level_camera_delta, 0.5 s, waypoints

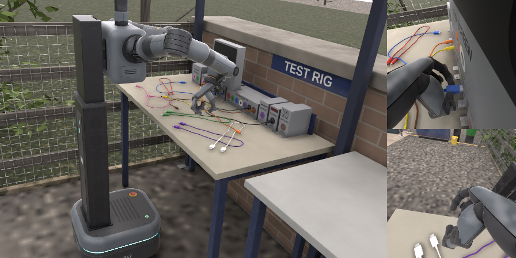R 90 576 1444, 25 88 -40, -95 14 -29, 18, tips 17 22 108, 26 70 109, 6 44 75, -13 40 67. L 201 689 2072, 40 89 22, 66 -12 -74, 2, tips 13 -33 107, 25 -58 111, 6 -45 63, -14 -43 56. Base. Camera 1568, 3 41 91, 100 -7 0

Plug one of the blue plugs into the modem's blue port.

R501501499500500500501t500500501i500500500m500500500r500500500 L507500503508499504498t508475485i498526479m500500500r500500501 B500500500
